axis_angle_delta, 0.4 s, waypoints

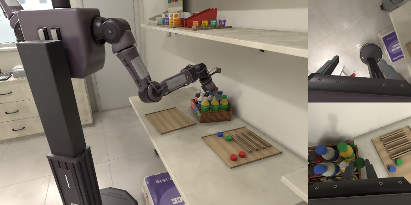R 413 -672 177, 16 -55 -82, -96 -29 0, 29. L 433 298 507, 0 0 -100, 0 -100 0, 110. Base. Camera -700 -607 647, 87 26 -42, 27 -96 -4

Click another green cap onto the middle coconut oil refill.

right position: 4.4 1.2 0.8; rotation: 0.04 -0.04 1.00 3.7; gripper: 0.0
left position: 0.0 0.0 0.0; rotation: -0.58 -0.78 -0.25 0.1
base: 0.0 0.0 0.0
